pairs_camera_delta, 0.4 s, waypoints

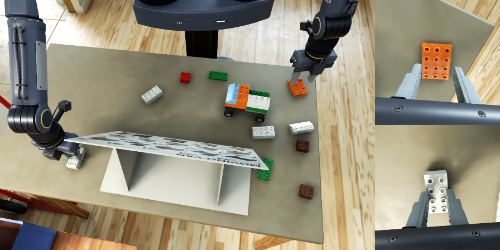R -338 90 810, 5 47 88, 98 15 -14, 25. L 367 -146 877, 5 46 89, 99 -14 2, 46. Base. Camera 773, -5 -46 -88

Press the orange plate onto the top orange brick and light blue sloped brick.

R: position x=+7 y=-42 z=-27 rotation rx=+0.4 ry=-0.3 rz=-0.5 grip=-11 | L: position x=+0 y=+0 z=+0 | base forward=+0 left=+0 turn_left=+0.0
